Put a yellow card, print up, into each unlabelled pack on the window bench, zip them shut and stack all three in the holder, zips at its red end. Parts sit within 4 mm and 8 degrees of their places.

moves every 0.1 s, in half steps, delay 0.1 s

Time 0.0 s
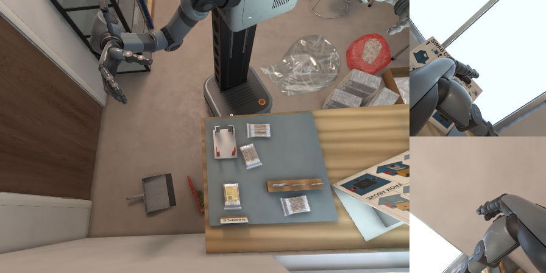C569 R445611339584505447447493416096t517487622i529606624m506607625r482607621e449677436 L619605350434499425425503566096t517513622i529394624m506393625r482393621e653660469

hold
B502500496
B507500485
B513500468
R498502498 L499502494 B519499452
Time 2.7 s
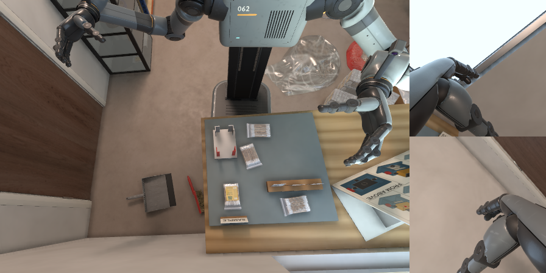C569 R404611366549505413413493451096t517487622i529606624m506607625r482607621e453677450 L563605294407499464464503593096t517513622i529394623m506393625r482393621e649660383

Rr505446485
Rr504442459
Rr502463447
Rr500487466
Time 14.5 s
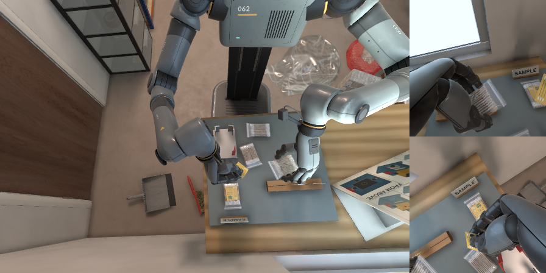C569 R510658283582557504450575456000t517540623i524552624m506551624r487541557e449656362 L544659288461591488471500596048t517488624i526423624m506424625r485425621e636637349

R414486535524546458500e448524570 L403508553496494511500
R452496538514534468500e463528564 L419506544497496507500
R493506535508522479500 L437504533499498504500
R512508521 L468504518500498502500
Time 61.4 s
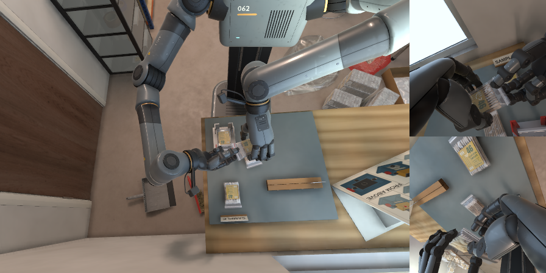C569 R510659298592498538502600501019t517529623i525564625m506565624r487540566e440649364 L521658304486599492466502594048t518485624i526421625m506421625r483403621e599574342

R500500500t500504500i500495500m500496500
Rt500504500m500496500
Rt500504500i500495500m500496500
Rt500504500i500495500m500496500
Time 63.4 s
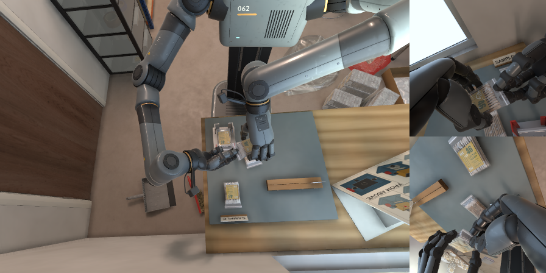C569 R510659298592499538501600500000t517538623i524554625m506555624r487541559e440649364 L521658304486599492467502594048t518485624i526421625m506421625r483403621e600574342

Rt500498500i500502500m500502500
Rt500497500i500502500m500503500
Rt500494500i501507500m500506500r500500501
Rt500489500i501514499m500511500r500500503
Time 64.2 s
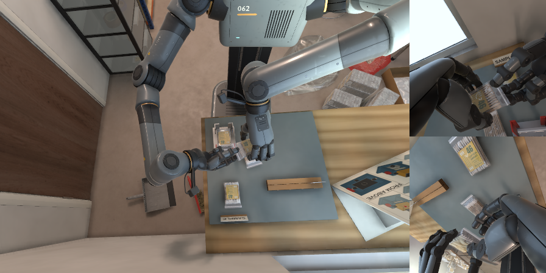C569 R510659298592498538502600501026t516526623i526569624m506568625r487540565e440649364 L521658304486599492466502594048t518485624i526421625m506421625r483403621e599574342

Ri500499500
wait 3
L499500504500498500500
R494500499 L499500516500482500500
R487500495 L496500530500464500500
R479498494 L491502537500450498500
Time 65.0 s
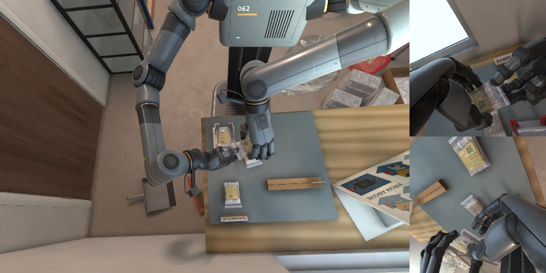C569 R510659298592498538501600501026t516525623i525568624m506568625r487540567e440649364 L521658306486599492462502592048t518485624i526421625m506421625r483403621e598574342

R475498491 L485504538500442498500
R477498483 L483504535500438500500
R480500478 L485504534502438500500
R489500471 L486506532502438500500
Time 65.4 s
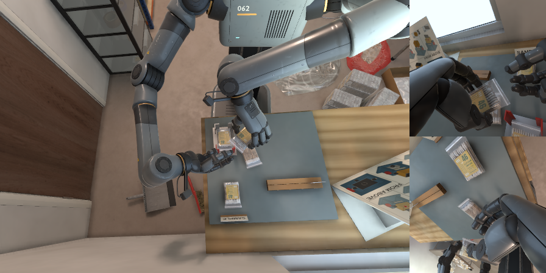C569 R505659296592498538502600501026t516525623i525568624m506568625r487540567e440648364 L519659314491599488428502569048t518485624i526421625m506421625r483403621e584575341

R498500469 L486508530502438500500e443524501
R503500472 L484512532502438500500e446522504
R506500477 L484514534500440500500e447514510
R507498483 L486520530500446500500e456518508
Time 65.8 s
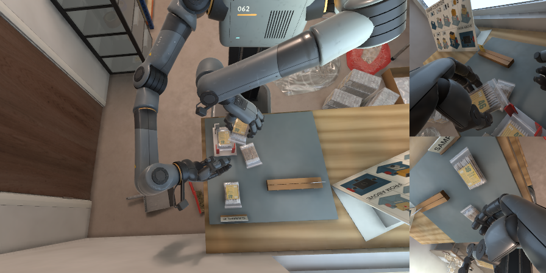C569 R504659289592498538502600501026t516525623i525568624m506568625r487540567e444645359 L516661320498599487404502529048t518485624i526421625m506421625r483403621e572580341

R504500489 L488522522500456500500e469524502
R503500493 L493516513502476500500
L499506504502492502500
hold
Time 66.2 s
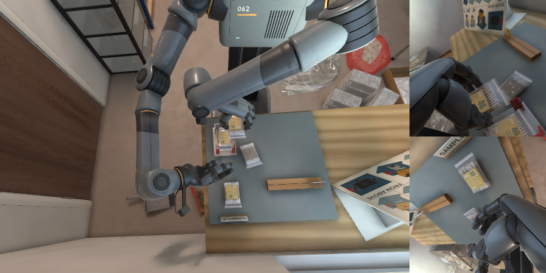C569 R505659287592498538502600501026t516525623i525568624m506568625r487540567e447643356 L513665326503599488400503497048t518485624i526421625m506421625r483403621e564584342

hold
L500500500507502503500
L503502496517500509500
L505502493524500515500
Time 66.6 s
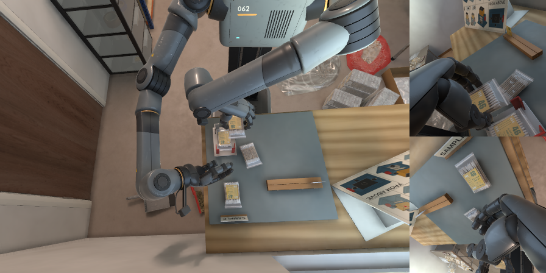C569 R505659287592498538502600500026t516525623i525568624m506568625r487540567e447643356 L513665326501599490400501497048t518485624i526421625m506421625r483403621e566585341

L505502493529500518500
L505500495533500520500
L505502495533500518500
L503502494526500515500
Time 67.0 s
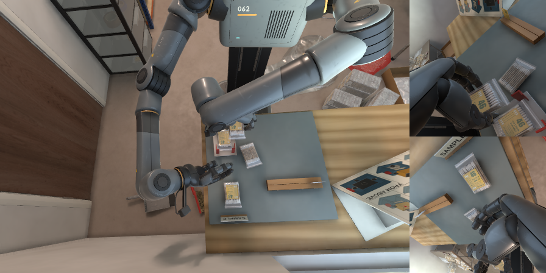C569 R505659286592498538502600501026t516525623i525568624m506568625r487540567e447643356 L514665325489599510401489496048t518485624i526421625m506421625r483403621e574588337

L503502496518500512500
hold
hold
hold
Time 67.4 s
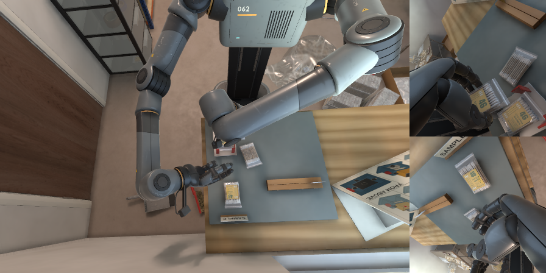C569 R505659286592498538502600501026t516525623i525568624m506568625r487540567e447643356 L514665325480595524402481494048t518485624i526421625m506421625r483403621e579592335

hold
hold
L500500500
hold
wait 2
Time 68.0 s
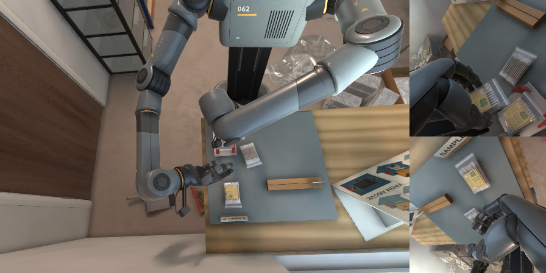C569 R505659286592498538502600501026t516525623i525568624m506568625r487540567e447643356 L514665325480595524402481494048t518485624i526421625m506421625r483403621e578592335

hold
hold
hold
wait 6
L500498502493500495500
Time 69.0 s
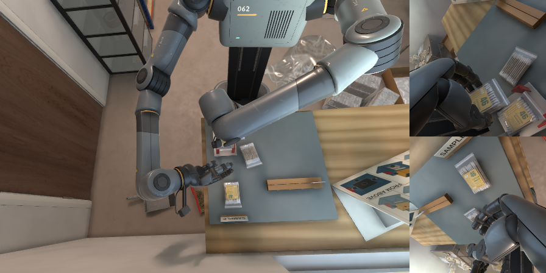C569 R505659286592498538502600501026t516525623i525568624m506568625r487540567e447643356 L514665325480595524402481494048t518485624i526421625m506421625r483403621e578592335

L497498504484500489500
L495498505474500485500
L497496507469500482500
L497496507467500482500
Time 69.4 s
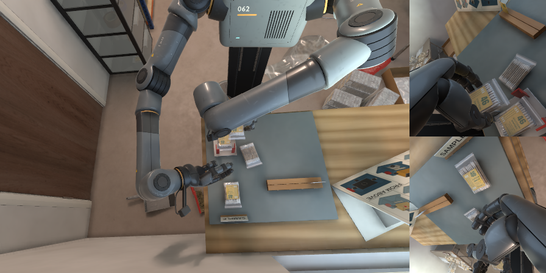C569 R505659286592498538502600501026t516525623i525568624m506568625r487540567e447643356 L514665325489599511401489496048t518485624i526421625m506421625r483403621e575589336

L497498506469500482500
L497498504474500485500
L497500504484500489500
L499500504491500494500
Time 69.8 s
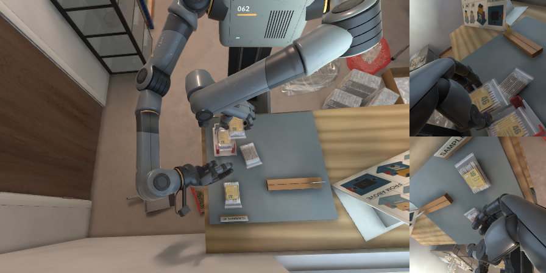C569 R505659287592498538502600501026t516525623i525568624m506568625r487540567e447643356 L513665325501599490400501497048t518485624i526421625m506421625r483403621e567585341

hold
hold
hold
L477506492
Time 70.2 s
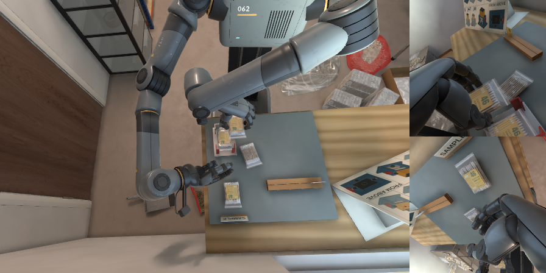C569 R505659286592498538502600501026t516525623i525568624m506568625r487540567e447643356 L513665326502599487400502497048t518485624i526421625m506421625r483403621e565585342

L456516484
L452528483
L462536487498502502500
L479542492
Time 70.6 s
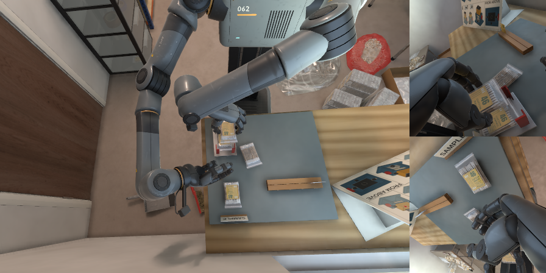C569 R505659286592498538502600501026t516525623i525568624m506568625r487540567e447643356 L505669323503599488400502497048t518485624i526421625m506421625r483403621e558590343

L494544497
L500544500
L500542500
L500534500
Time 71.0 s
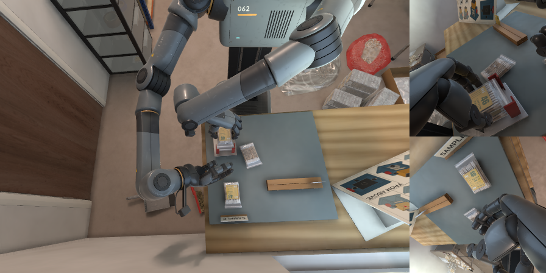C569 R505659286592498538502600501026t516525623i525568624m506568625r487540567e447643356 L504679322502599487400502497048t518485624i526421625m506421625r483403621e554596343

L500522500
hold
hold
hold
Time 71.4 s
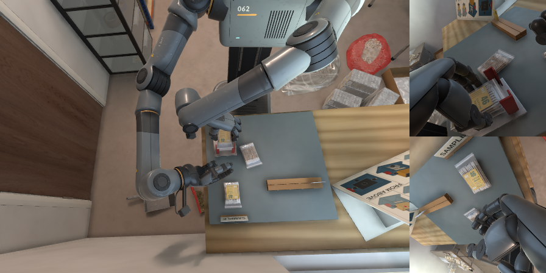C569 R505659287592498538502600501026t516525623i525568624m506568625r487540567e447643356 L503683322502599487400501497048t518485624i526421625m506421625r483403621e553599343

Lt501486498i499507499m500506499r500499500
Lt500495500i500503500m500502500
Lt500501500i500499500m500499500
Lt500501500i500499500m500499500r500499500
Lt500501500i500498500m500498500r500498500
L500502500t500502500i500498500m500498500r500497500
Lt500506500i501495500m500494500r499494500
Lt499511500i501490500m500490500r499494500
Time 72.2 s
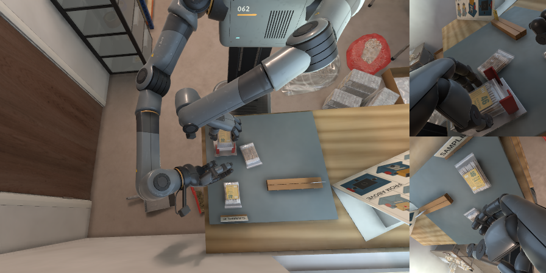C569 R505659286592498538502600501026t516525623i525568624m506568625r487540567e447643356 L503683322502599487400501497054t518488624i527418625m506418625r483400621e553599343

Lt499512500i501489500m500488499r500495500
Lm500492499r500497500
hold
hold
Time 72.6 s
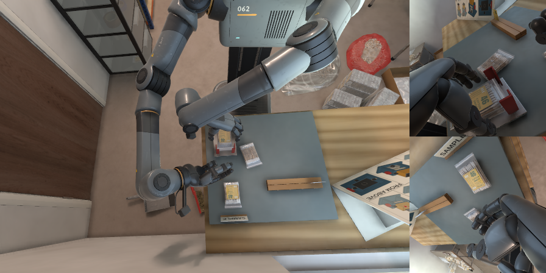C569 R505659286592498538502600501026t516525623i525568624m506568625r487540567e447643356 L503683322502599487400501497079t517501624i528406625m506405625r482393621e553600343

Lr500501500
Lr500502500
Lr500504500
Lr500504500
Lr500504500
Lr500504500
L502494500r500504500
L502470500r500504500
R502496498498498502500 L504446499500498500500r500504500
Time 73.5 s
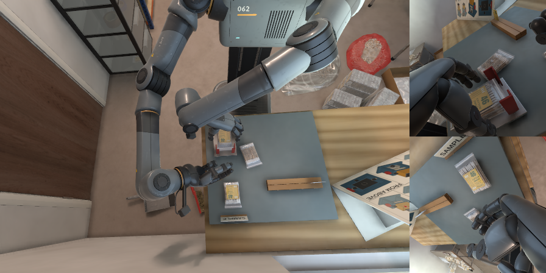C569 R505659286592498538502600501026t516525623i525568624m506568625r487540567e447643356 L504683322502599487400501497079t517501624i528406625m506405625r483401621e553599343

R518478489490494510500 L524432490498492500500r500504500
R537460476478488522500 L549432477498484500500r500502500
R553444467461478533500 L578460464496474501500e563462481
R562436461450472539500 L594494457496468501500
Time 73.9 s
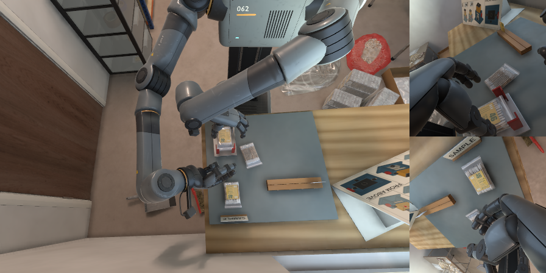C569 R508655284590509542494600492026t516525623i525568624m506568625r487540567e449639353 L508670320503599486400501492079t517501624i528406625m506405625r483405621e560591342

R564432461440470538500 L580520462496474501500
R562434465437472533500 L551532475498482500500
R550440471447478523500 L522522490
R541452477461484513500 L505508497
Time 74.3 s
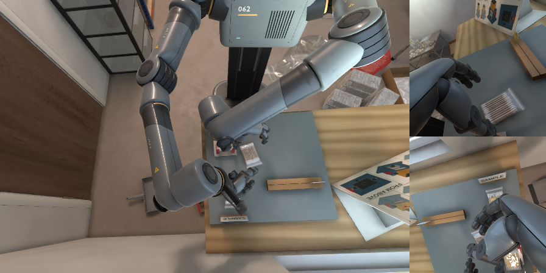C569 R523641275570554546474580445026t516525623i525568624m506568625r487540567e458619344 L525673311505599484404500472079t517501624i528406625m506405625r483405621e572590337

R525472486478492506500
hold
hold
hold
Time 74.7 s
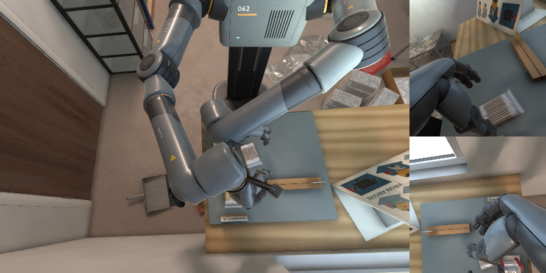C569 R527637273565563542474570434026t516525623i525568624m506568625r487540567e460617344 L526673311505599484404500472079t517501624i528406625m506405625r483405621e572590337

hold
hold
L504520489t500496500i500504500m500505500r500505500
L508542477
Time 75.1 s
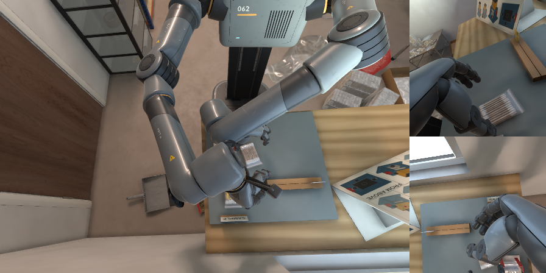C569 R527637273566563541474570434026t516525623i525568624m506568625r487540567e459617344 L525673311505599484404500472079t517501624i528406625m506405625r483405621e571591337

L508556477t500496500i500504500m500505500r500505500
L507556483t500496500i500504500m500504500r500504500
L504552491498502500500t500499500i500500499m500501500
L500542498t500493500i500503500m500502500
